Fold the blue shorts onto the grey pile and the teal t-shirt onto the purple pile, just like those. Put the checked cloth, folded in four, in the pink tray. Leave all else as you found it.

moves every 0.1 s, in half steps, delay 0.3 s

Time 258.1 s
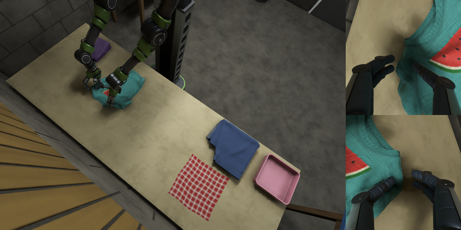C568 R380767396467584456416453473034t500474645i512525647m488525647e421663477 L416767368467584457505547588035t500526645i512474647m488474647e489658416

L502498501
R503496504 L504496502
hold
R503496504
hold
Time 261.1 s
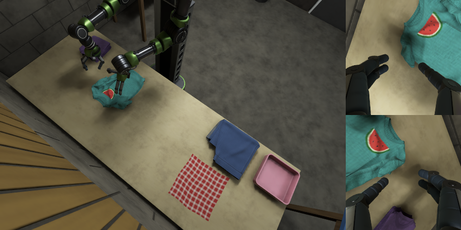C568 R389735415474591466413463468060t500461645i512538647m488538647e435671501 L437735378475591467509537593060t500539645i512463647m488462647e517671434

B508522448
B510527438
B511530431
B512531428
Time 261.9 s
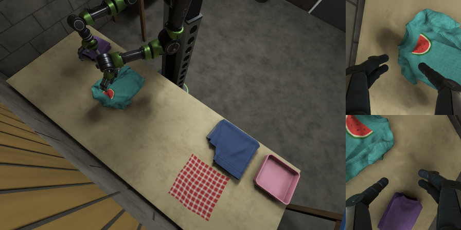C568 R380735433465591476407463497060t500461645i512538647m488538647e449671501 L414735384465591476536537586060t500539645i512463647m488462647e507671413

B504512471
B502506487
hold
hold
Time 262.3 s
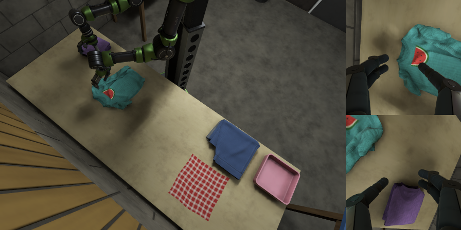C568 R378735442462591481408463509060t500461645i512538647m488538647e456671501 L404735388463591481548536580060t500539645i512463647m488462647e501671405

hold
hold
hold
hold
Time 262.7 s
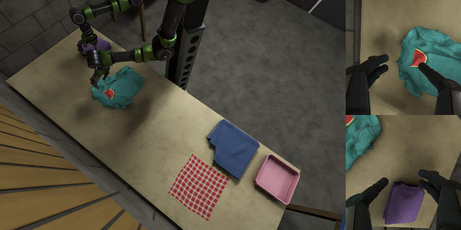C568 R377735443462590481408463510060t500461645i512538647m488538647e456671500 L404735389462591481548537580060t500539645i512463647m488462647e501671405

R503506499e498508499 L503508499e498508499
R502522501e498524499 L502522501e498524499
R504542502e498540499 L504542502e498540499
R501556503e498548499 L501556503e498548499
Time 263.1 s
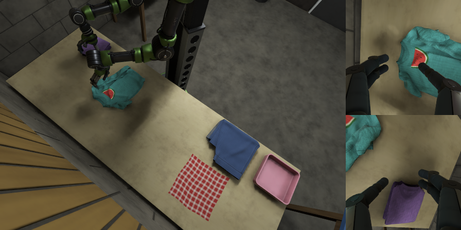C568 R377735443462590481408463509060t500461645i512538647m488538647e456672500 L404735389462591481548537580060t500539645i512463647m488462647e501671405

R502560501e498550499 L502558501e498550499
R502558501e498550499 L500556500e496550498
R502550501e498550499 L502550501e498550499
R502544501e498550499 L502546501e498550499
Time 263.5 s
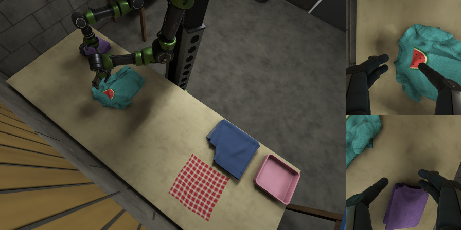C568 R377744443462591481408463510060t500461645i512538647m488538647e456679500 L404744389462591481548537580060t500539645i512463647m488462647e501679405

R502534501e498550499 L504534502e500550500
Re498534499 Le500534500
L502506501
hold
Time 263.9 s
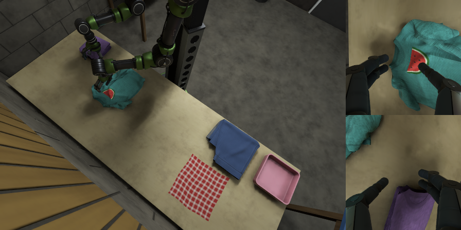C568 R377752443462590481408463509060t500461645i512538647m488538647e456686500 L404752389462591481548537580060t500539645i512463647m488462647e501685405

hold
hold
R504500500t500501500i500499500m500499500 Lt500499500i500501500m500501500
R514500498500502496500t500503500i500498500m500498500 L504500497503494499500t500497500i500502500m500502500
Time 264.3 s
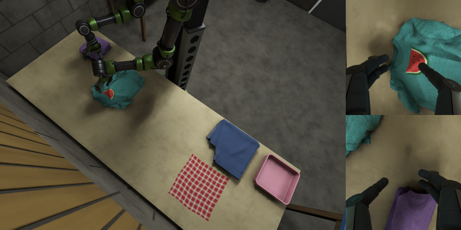C568 R378754443462591481408463510060t500461645i512538647m488538647e456690500 L404754389462591481548537580060t500539645i512463647m488462647e501690405

R531500495499506493500t500507499i500495499m500495499 L505500494505486498500t500494499i500505499m500505499
R552498489498512486500t500502500i500498500m500498500 L510500489510476498500t500498500i500502500m500502500
R569498486498516481500t500499500 L513500486514468498500t500501500i500499500
R577498483499516479500i500501500m500501500 L515500483517462497500i500498500m500499500
R580498485497516479500i500501500m500501500 L516500481518460495500
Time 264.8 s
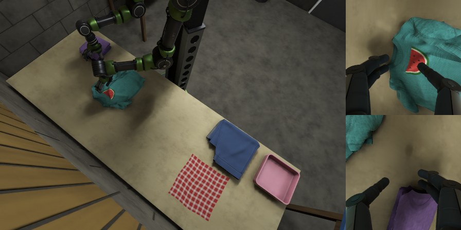C568 R381754442464592482407466512053t500465645i512535646m488535647e458690501 L405754388464591481544535583053t500535645i512466647m488465646e501690405

R580500485497516479500 L515500483516462494500
R580498485498518477500 L513500482515462496500
R582500486498518477500 L513500482515462496500
R580498485498518477500 L516500481517462497500
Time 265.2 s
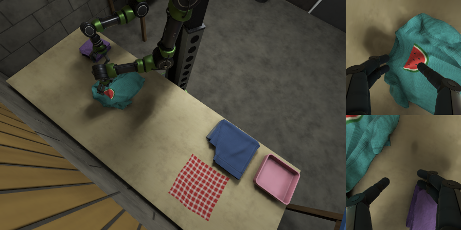C568 R394754439474595484405478522055t500463645i512536647m488536647e462691504 L407754385471594483525525594056t500537645i512464647m488465647e502690404

R582500486498518477500 L515500483517462497500
R581498483497518479500 L515500483517462497500
R580500485497516479500 L515500483515462496500
R578500484497516479500 L516502481515462496500
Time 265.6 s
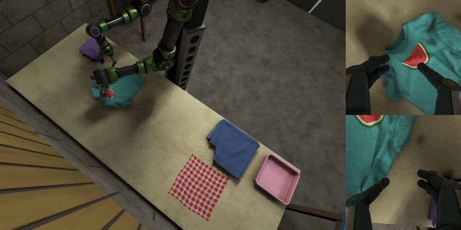C568 R408754437485598485406491532056t500463645i512536647m488536647e466691507 L409754382477596486503515599056t500537645i512464647m488464646e503690403

R574508479501516485500 L513506482513460495500
R570514473504514491500 L512512484511460494500
R570520469507512494500 L511516485508460493500
R568520468508512497500 L514516484508460493500
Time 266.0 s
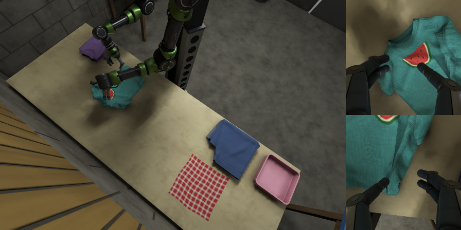C568 R423754433497599485409503542056t500463645i512536647m488536647e470691510 L412755379482598491480506598056t500537645i512464647m488464646e504690402

R568520468508512497500 L514516484508460493500
R565520469508512497500 L514516484508460493500
R565522469508512497500 L511516485508460493500
R566520467508512497500 L511516485508460493500
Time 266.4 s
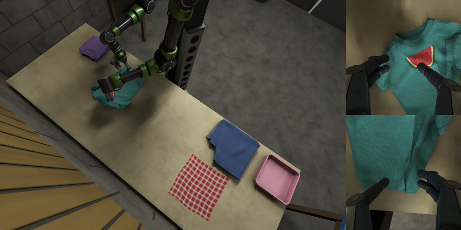C568 R435757428498599490413504550056t500463645i512536647m488536647e470691512 L414757376489599493456501590056t500537645i512464647m488464646e505690402

R568522468508512497500 L511516485508460493500
R565520469508510497500 L511516485508460493500
R554518475507508499500 L510512487506466492500
R542512480504508500500 L509508491504474495500
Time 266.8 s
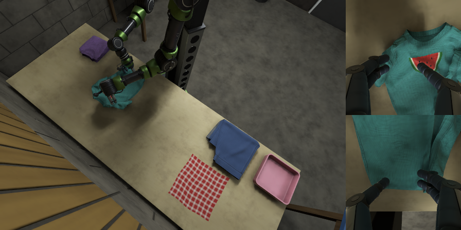C568 R446761422499600496417502556056t500463645i512536647m488536647e468691511 L416761373495600496435500576056t500537645i512464647m488464646e505690402

R525506490 L507504494502486496500
R512502497
L502500501500498500500
hold
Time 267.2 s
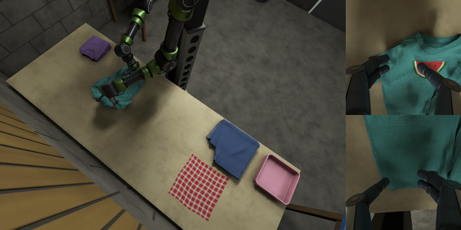C568 R455764418499600500421499561056t500463645i512536647m488536647e467691509 L418763371500600500422500562056t500537645i512464647m488464646e505690402

hold
hold
hold
R499500502 L501498503
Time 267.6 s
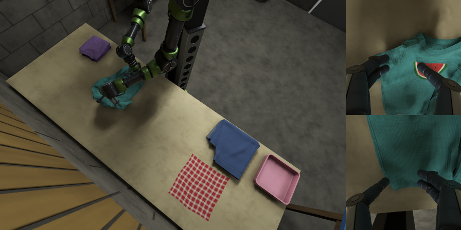C568 R456764417500600500421500561056t500463645i512536647m488536647e467691509 L418763370500600500421500561056t500537645i512464647m488464646e505690402

L500500504
hold
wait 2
R501504503 L502504501
R501508503 L504508502
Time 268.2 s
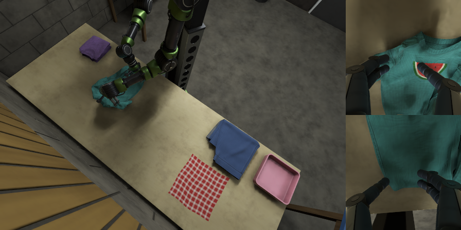C568 R456765417500600500421500561056t500463645i512536647m488536647e467691509 L418763371500600500421500561056t500537645i512464647m488464646e506690402

R501516503 L504516502
R501520503 L505522503
R501524503 L505528503
R501524503 L506528505
R502526501 L505528504
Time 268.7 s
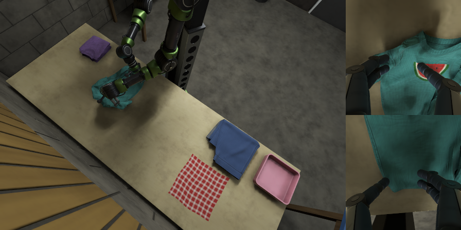C568 R456767418500600500421500561056t500463645i512536647m488536647e467691509 L418766371500600500421500561056t500537645i512464647m488464646e505690402

R502524501 L505526504
R502520501 L505522503
R501516503 L505518503
hold
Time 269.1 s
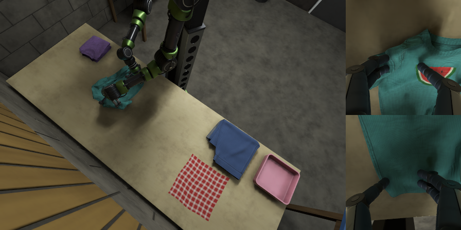C568 R456772418500600500421500561056t500463645i512536647m488536647e467691507 L419771371500600500421500561056t500537645i512464647m488464646e505690402

hold
hold
Lm500499500
hold
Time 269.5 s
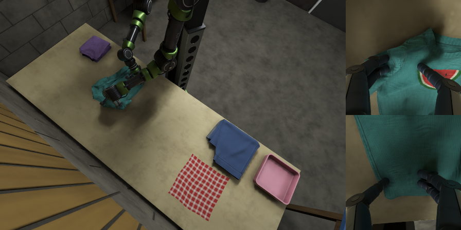C568 R456773418499600500421500561056t500463645i512536647m488536646e467691507 L419773372500600500421500561056t500537645i512464647m488465646e505690402

Rt500501500i500498500m500499500 Lt500498500i500501500m500501500
Rt500505500i500495500m500495500 Lt500495500i500505500m500504500
hold
Rt500505500i500495500 Lt500495500i500505500m500505500
Rt500505500i500495500m500495500 Lt500495500i500505500m500504500
Ri500495500 Lt500495500i500505500m500504500
Rt500504500i500495500m500495500 Lt500495500i500505500m500504500
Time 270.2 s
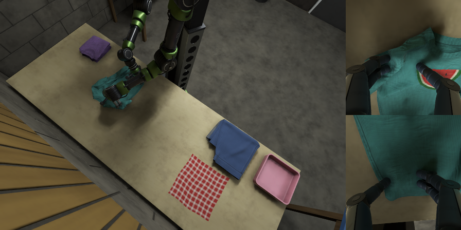C568 R456773418499600500421499561049t500467645i512532647m488533646e467691507 L419773372500600500421500561049t500533645i512468647m488467646e505690402

Rt500504500i500495500m500496500 Lt500495500i500505500m500504500
Rt500504500i500495500m500496500 Lt500495500i500505500m500504500
Rt500504500i500495500m500496500 Lt500495500i500505500m500504500
Rt500504500i500495500m500496500 Lt500495500i500505500m500504500
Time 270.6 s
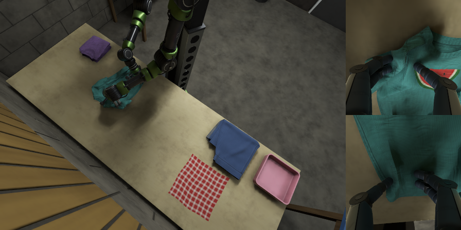C568 R456773418499600500421499561040t500471645i512528647m488529646e467691507 L419773372500600500421500561039t500528645i512473646m488471646e505690402

Rt500504500i500495500m500496500 Lt500495500i500505500m500504500
Rt500504500i500495500m500496500 Lt500495500i500505500m500504500
Rt500504500i500495500m500496500 Lt500495500i500505500m500504500
Rt500504500i500495500m500496500 Lt500495500i500505500m500504500
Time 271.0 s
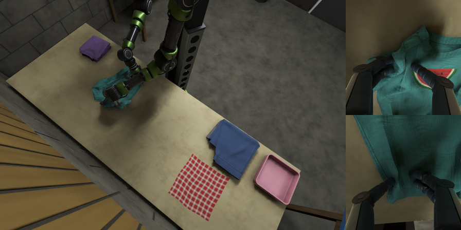C568 R456773418499600500421499561031t500476645i512523647m488526646e467691507 L419773372500600500421500561029t500522645i512478646m488475646e505690402

Rt500504500i500495500m500496501 Lt500495500i500505500m500504500
Rt500504500i500495500m500496501 Lt500495500i500505500m500504500
Rt500504500i500495500m500496500 Lt500495500i500505500m500504500
Rt500504500i500495500m500495500 Lt500495500i500505500m500504500
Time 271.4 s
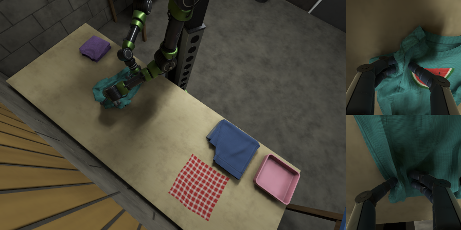C568 R456773418499600500421500561022t500481645i512518647m488521646e467691507 L419773372500600500421500561018t500517645i512484646m488480646e505690402

Rt500504500i500494500m500495500 Lt500495500i500505500m500504500
Rt500504500i500494500 Lt500495500i500505500m500504500
Rt500504500i500494500m500495500 Lt500495500i500505500m500504500
Rt500505500i500494499m500495500 Lt500498499i500506499m500505500
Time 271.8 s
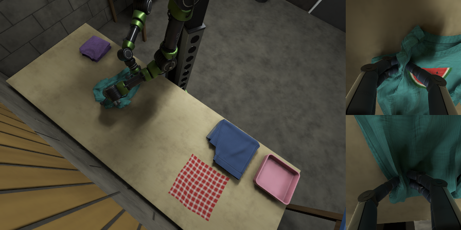C568 R456773418499600500421500561013t500485645i512514647m488517646e467691507 L419773372500600500421500561009t500512646i512489647m488483646e505690402

Rt500505500i500494499m500495500 Lt500499499i500507499m500505500
Rt500505500i500493499m500495500 Li500503499m500506500
R501504503t500501499m500495500 Lm500506499
Ri500498499m500494500 Lm500507499
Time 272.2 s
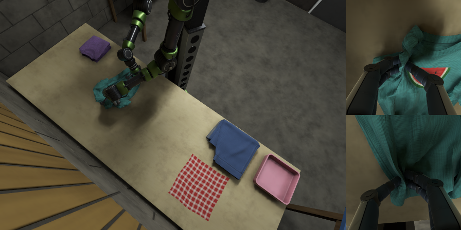C568 R456773418499600500421500561006t500488646i512509647m488513647e467691507 L419773372500600500421500561005t500511646i512491648m488486647e505690402

Rm500493500 Lm500507499
Rm500493499 Lm500507499
Rt500508497i500492497m500494497 Lt500496498i500504498m500503498
Rt500517492i500485494m500489494 Lt500486494i500511495m500510495
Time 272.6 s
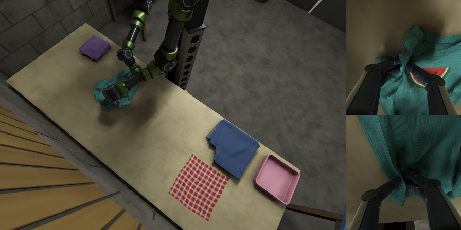C568 R456773418500600500421500561005t500487646i512508648m488510647e467691507 L419773372500600500421500561005t500512646i512491647m488490647e505690402

Rt500525487i500479490m500483491 Lt500478489i500517492m500516492
Rt500525487i500480490m500482491 Lt500474486i500520490m500520490
hold
hold
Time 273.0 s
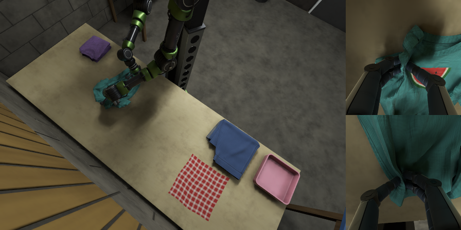C568 R456773418500600500421500561003t500487646i512507647m488508647e467691507 L419773372500600500421500561003t500512646i512492647m488491647e505690402

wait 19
R497492505502500501500 L496492505502500501500
R493480510504500502500 L492480507503500504500
R488462516505500504500 L483462512504500506500
R484450519506500507500 L480448515504500506500
R478444523505500509500 L474442519505500509500
